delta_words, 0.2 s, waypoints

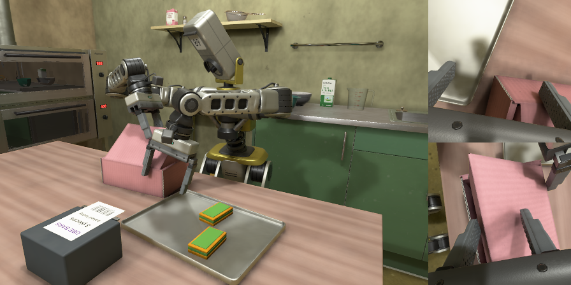R -173 203 823, 34 89 -30, -42 -14 -90, 52. L -125 291 682, -29 96 -5, -88 -24 40, 108. Base. Camera 1201, 0 27 96, 100 -1 0

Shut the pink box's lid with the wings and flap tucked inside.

R right 1 down 5 away 1 tipnear 3 tipleft 1 close 1 L down 1 away 1 tipaway 0 open 1 B500500500
